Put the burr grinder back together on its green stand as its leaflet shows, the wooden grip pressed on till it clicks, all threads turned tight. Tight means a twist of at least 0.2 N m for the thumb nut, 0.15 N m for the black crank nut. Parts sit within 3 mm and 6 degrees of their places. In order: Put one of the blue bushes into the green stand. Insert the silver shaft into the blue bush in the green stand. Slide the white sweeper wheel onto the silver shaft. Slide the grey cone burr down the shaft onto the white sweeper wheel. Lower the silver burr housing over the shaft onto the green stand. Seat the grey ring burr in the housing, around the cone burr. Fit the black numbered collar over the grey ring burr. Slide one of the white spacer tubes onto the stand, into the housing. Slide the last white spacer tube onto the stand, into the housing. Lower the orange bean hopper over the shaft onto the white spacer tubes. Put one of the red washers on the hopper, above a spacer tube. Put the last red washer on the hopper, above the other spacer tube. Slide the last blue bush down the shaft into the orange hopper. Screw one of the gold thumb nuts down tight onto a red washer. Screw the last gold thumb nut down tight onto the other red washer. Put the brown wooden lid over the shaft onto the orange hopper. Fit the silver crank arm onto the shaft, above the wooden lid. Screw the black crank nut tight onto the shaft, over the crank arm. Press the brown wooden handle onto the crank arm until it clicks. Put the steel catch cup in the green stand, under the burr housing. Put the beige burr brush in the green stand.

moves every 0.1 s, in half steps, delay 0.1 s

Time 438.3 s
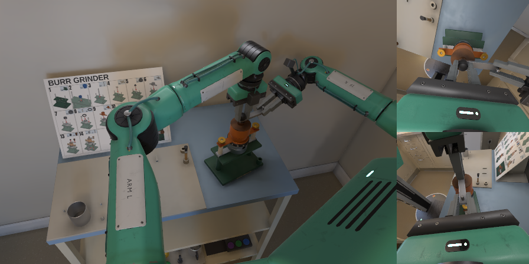C545 R561646427424547456449499586017e657623375 L544646417500600501590499544024e473604358

hold
R498498496500498500519 L498498496500502500511
hold
hold
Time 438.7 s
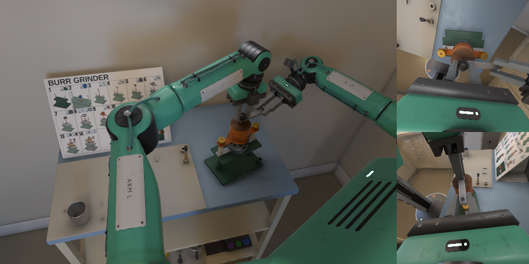C545 R561646427424547455449499586032e657623375 L544646417500600501590499543035e473604358

hold
R508492503 L498486496
R524482512 L498466496
R539472520 L488452490e497474495
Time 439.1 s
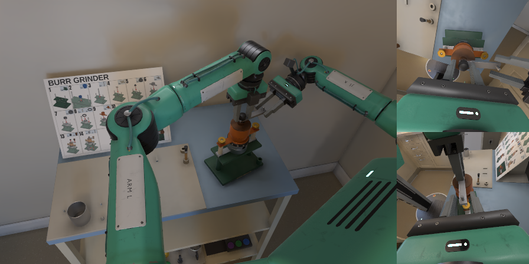C545 R561646427424547455448499586036e657623375 L544645417500600501591499543035e473604358

R548468525 L473448478502498499500e475472490
R554466522 L447472462502498499511e441490485
R562468516 L424518447500498500500e409518479
R576470509 L410552438e394534473
